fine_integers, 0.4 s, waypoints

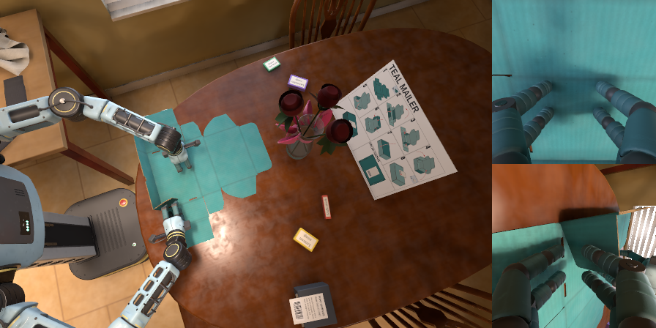R 495 -113 786, 0 77 -64, 1 64 77, 18, tips 19 -18 131, 19 16 131, -19 17 131, -19 -18 131. L 581 69 762, 0 0 -100, 0 -100 0, 50, tips 18 33 131, 19 -33 131, -19 -33 131, -19 33 131. Base. Camera 696 -307 1825, 10 25 -96, 94 -35 1
49450,-11259,78628,-67,-28435,-13238,1823,1857,-1836,13118,1857,1607,13090,-1857,1749,13110,-1857,-1833,13135,58134,6880,76248,31399,10,60,5010,1847,3301,13136,1857,-3329,13121,-1857,-3334,13105,-1857,3267,13117,0,0,0

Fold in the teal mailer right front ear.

47198,-4114,79908,-114,-28503,-13249,2028,1857,-1753,13129,1857,1868,13079,-1857,1853,13113,-1857,-1826,13140,58120,6848,75035,31416,1,-32,4818,1804,3329,13089,1857,-3058,13137,-1857,-3060,13120,-1857,3762,13215,8,5,-1
